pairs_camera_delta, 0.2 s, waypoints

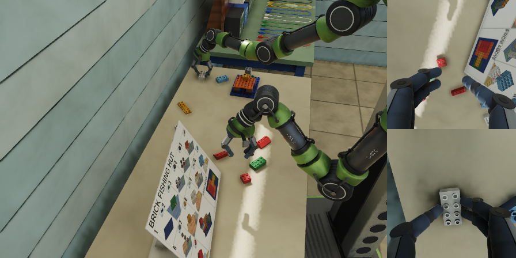R 49 -310 1759, 4 74 68, 97 12 -19, 27, tips 0 -23 145, 12 22 146, -12 22 146. L 158 82 1095, 5 74 67, -100 4 3, 35, tips 0 27 145, 12 -25 147, -12 -25 147. Base. Camera 1724, -4 -74 -67

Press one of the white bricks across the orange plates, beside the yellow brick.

R: position x=+0 y=-3 z=-3 rotation rx=-0.3 ry=+0.8 rz=-0.1 grip=-16 thumb thumb_x=+0 thumb_y=+21 thumb_z=-9 index index_x=+0 index_y=-16 index_z=-6 middle middle_x=+0 middle_y=-16 middle_z=-6 | L: position x=+0 y=+0 z=+0 thumb thumb_x=+0 thumb_y=+1 thumb_z=+0 index index_x=+0 index_y=-1 index_z=+0 middle middle_x=+0 middle_y=+0 middle_z=+0 | base forward=+0 left=+0 turn_left=+0.0
